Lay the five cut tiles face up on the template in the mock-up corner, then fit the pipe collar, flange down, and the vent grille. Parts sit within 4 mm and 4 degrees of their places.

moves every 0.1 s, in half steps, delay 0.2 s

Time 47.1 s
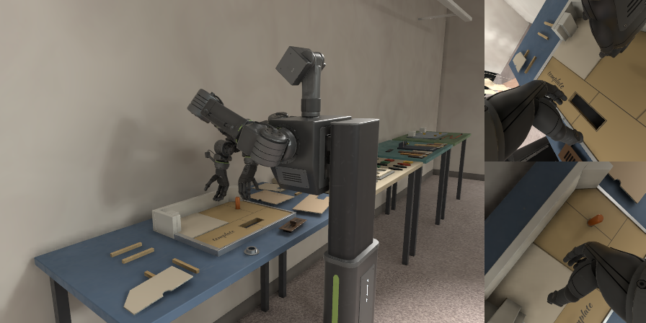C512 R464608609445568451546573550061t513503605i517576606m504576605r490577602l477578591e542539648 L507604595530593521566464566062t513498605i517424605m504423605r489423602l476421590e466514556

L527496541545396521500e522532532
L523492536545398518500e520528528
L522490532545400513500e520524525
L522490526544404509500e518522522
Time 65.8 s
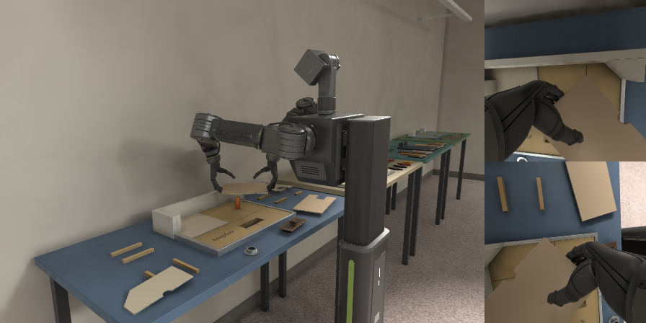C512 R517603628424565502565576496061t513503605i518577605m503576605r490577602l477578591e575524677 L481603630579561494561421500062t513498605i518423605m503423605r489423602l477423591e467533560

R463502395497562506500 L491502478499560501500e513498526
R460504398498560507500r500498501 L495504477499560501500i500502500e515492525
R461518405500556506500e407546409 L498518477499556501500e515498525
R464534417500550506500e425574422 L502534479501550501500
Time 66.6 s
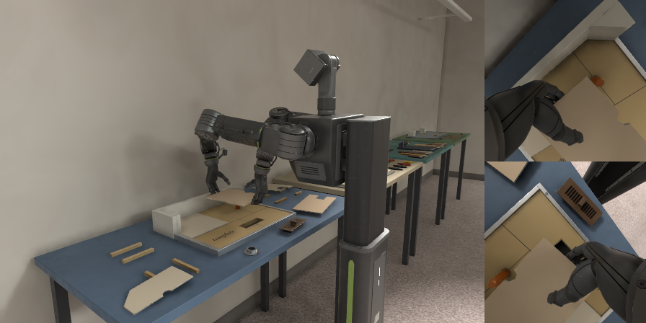C512 R506608599437562547547579459061t513503605i517576605m503576605r490577603l477578591e541536651 L477608622560562449550421464062t513498605i517424606m503423605r489423602l477422591e470532567

R504548499 L504548499
hold
Lr500500499
Rr501500500 Lr500499500
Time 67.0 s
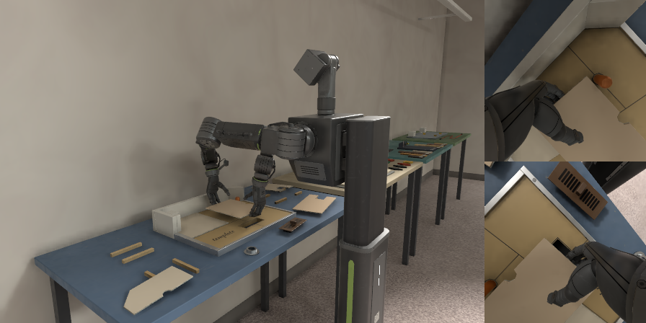C512 R505620598439562549545578457061t513503605i517576605m503576605r489576602l477578591e541553650 L477620622558561446548421462062t513498605i518424605m503423605r489423602l477422591e471539570

R503500500500500500500
Li499500501
Ri501500500 Lr500501500
Ri500501500
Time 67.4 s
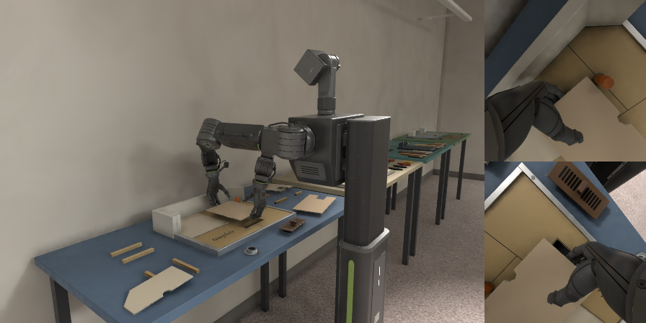C512 R505621597438562549545579457061t513503605i517576605m503576605r489577602l477578591e542554651 L477621622558561446549421462062t513498605i518424605m503423605r489422602l477422591e471540570

R504498502 L504496502
Lr500501500
Lr500501500
Li500501500
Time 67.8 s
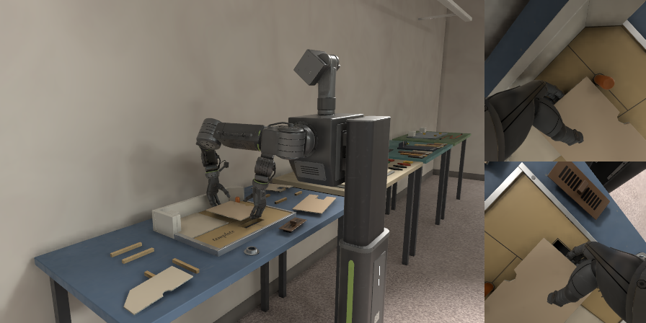C512 R505621598438562549545578457061t513503605i518577605m503576605r490577602l477578591e542554651 L477621622558561446549421462062t513498605i517423606m503423605r489423602l477422591e471540570

Lr500501500
Ri500499501r500499501
hold
R501506499 L501506499501500501500
R500520497499500499500e504526499 L500520497
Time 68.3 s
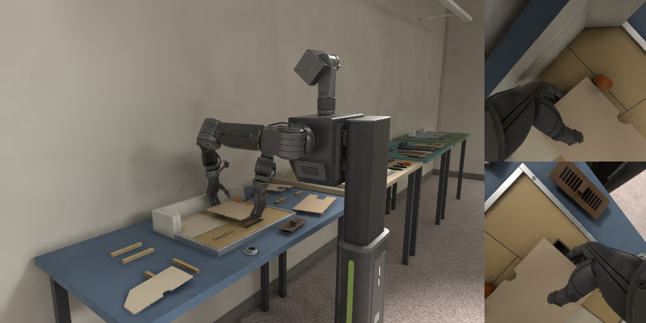C512 R505621598438562549545579457062t513503605i517577605m503576605r490577602l477578591e542554651 L477621622558561446549421462062t513498605i517423605m503423605r489423602l477422591e471540570

R500528494495500494500e510540502 L497528497505502506500
R503528492491500487500e508536500 L494526500511502512500
R509518489485498481500i501498499r499499499e508518506 L491518505518504519500i501501500
R515510486484496477500i501499499e504500507 L488510508522504521500e487494480
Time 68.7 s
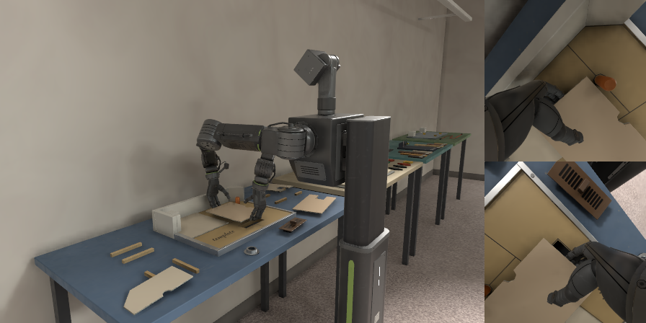C512 R505623597439563549545578456061t513503605i517577606m503576605r490577603l477578591e542557651 L477623622557562447549422462062t513498605i517423605m503423605r489423602l477422591e471541570

R515504486484496480500i500500499e503490506 L491504508520502519500e491498478
R509502492489498485500r500501500 L494500505e492500486
Le496504493
R503500500 L501498501503500503500i499500500
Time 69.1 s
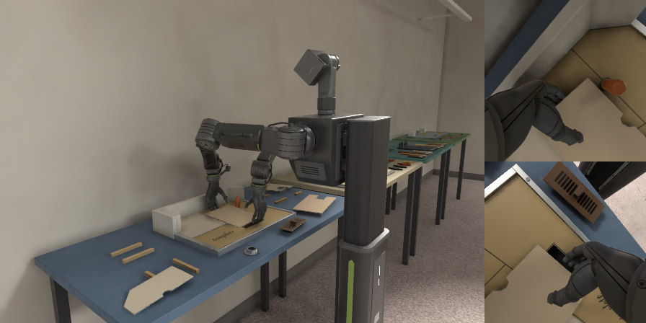C512 R507626595446573542554568451061t513503605i518575605m503576605r489576602l477578591e543559651 L474626623550573452556431453062t513498605i518424605m503423605r489423602l477422591e470540567

hold
L503498500
L503494500
L501478499
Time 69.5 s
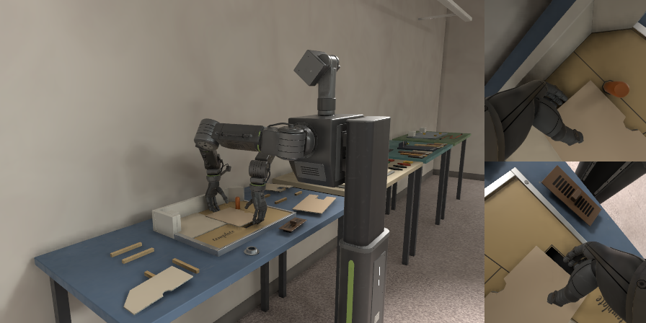C512 R507626595448576540557565450061t513503605i518576605m503576605r489577602l477578591e543558651 L474626624547575455558434451062t513498605i518424605m503423605r489424602l477422591e469540566

R501498499501502501500 L500458497500496500500
R494496503509510497500 L497454491501486499500
R486494508517516495500 L494460484502472496500
R475494517516516494500 L491474478502460493500
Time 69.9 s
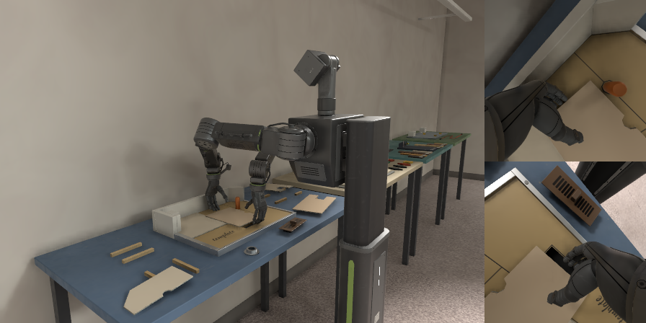C512 R507626595448576541556565450061t513503605i518576605m503576605r489577602l477578591e543558651 L474624624548576455558435451062t513498605i517424605m503423605r489424602l477422591e469538565

R465496527512512495500 L488484475503454492500
R459498535 L490490477503452492500
R456498541 L490492477503452492500
R456498541 L490492477503450492500
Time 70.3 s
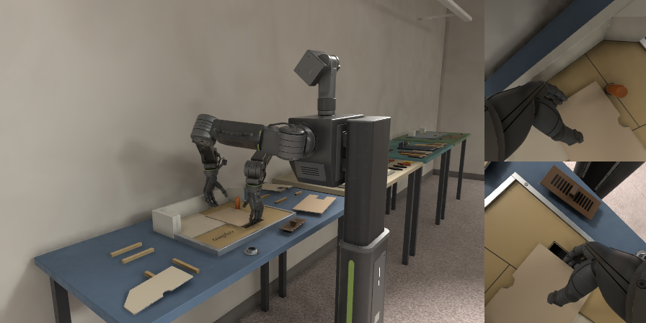C512 R504626597454574550555568451061t513503605i518576605m503577605r489577602l477578591e541557648 L472619621557575466564433462062t513498605i517424605m503423605r489424602l477422591e467535560

R457498539 L490492477503450492500e482510448
R463498534m501499500 L491494476505450493500e484508447
R471500527 L491494476505452493500e486504450
R479500522 L490494474505452493500
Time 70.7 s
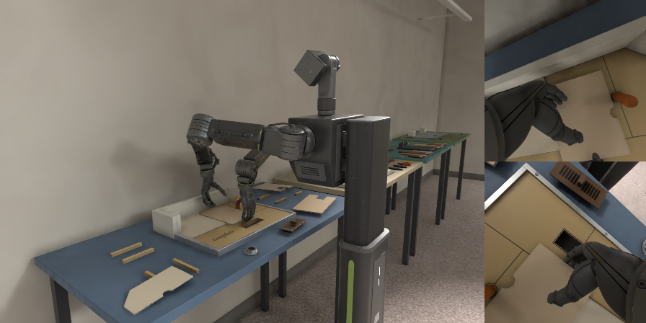C512 R496626604455574551555568450061t513503605i518576605m503577605r489577602l477578591e541557649 L471617618567572484569431479062t513498605i517424605m503423605r489424602l477422591e464534552

R484498518 L490494474503452492500
R490498512 L491498476503450492500
L490500477503450492500
R507496496m499499501 L488500475503450492500e492516447
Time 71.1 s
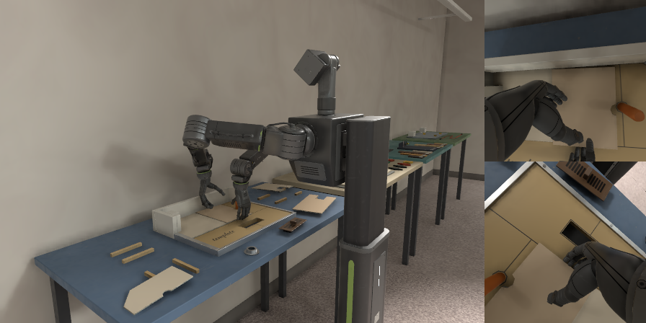C512 R492626608455573551554568450061t513503605i518576605m504577605r489577602l477578591e541556649 L469617615572569505570428496062t513498605i517424605m503423605r489424602l477422591e462534544

R519490485 L488500475503452492500
R534474474 L488502475505452493500
R545458464 L490502477505452493500
R556440454e492456497 L490502477505450493500
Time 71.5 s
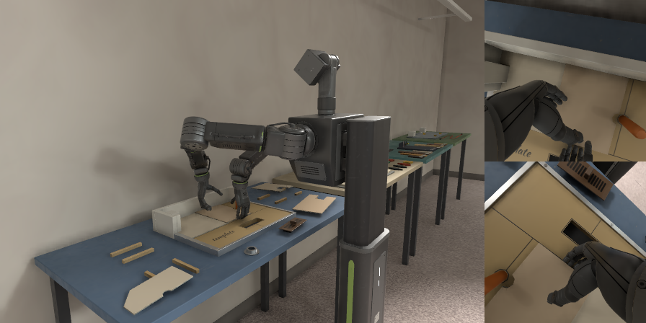C512 R491625608455573551554568450061t513503605i518576605m504577605r489577602l477578591e541556649 L467617612571566524566425511062t513498605i517424605m503423605r489424602l477422591e460536536

R560434450m500501499e490438495 L490500477503450492500e500508456
R554438455e488436490 L488502475503452492500e500518453
R545450464e490448490 L488504475503452492500
R529466478 L490504477505452493500
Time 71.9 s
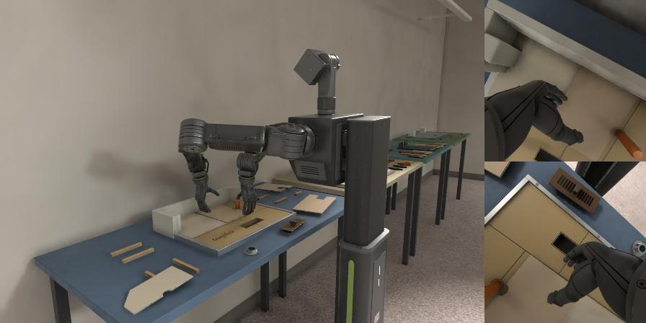C512 R498619602455573551554568451061t513503605i518576605m503576606r489577602l477578591e540550649 L464617609564563544557422526062t513498605i517424605m503423605r489424602l477422591e460536528

R517482489 L491504481505456493500
L496502487503468494500
hold
hold
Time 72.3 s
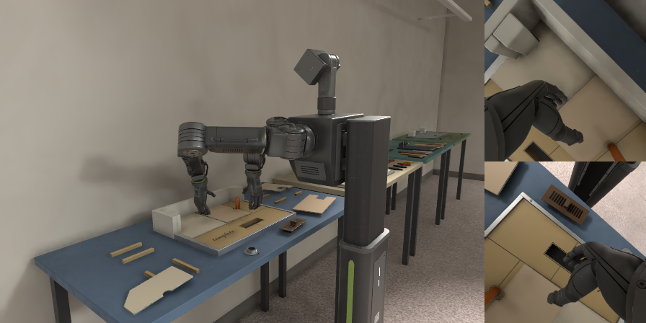C512 R505611597455573551554568451061t513503605i518576605m503577605r489577602l477578591e539544648 L462618606551558563543419540062t513498605i517424605m503423605r489424602l477422591e460538521

hold
hold
L507506502499496501500
L510512505497494503500e498512510
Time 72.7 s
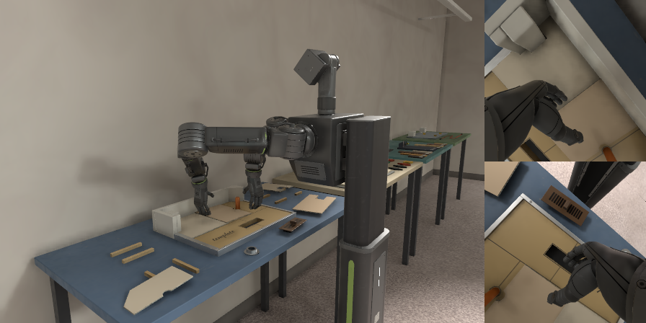C512 R505611597455573551554568451061t513503605i518576605m503577605r489577602l477578591e539543648 L461618605547557567539418542062t513498605i517424605m503423605r489424602l477422591e461538520

L511520506496494504500e498518510
L510524507494498505500e497524517
L510524507494500505500e498516518
L511522509496500504500
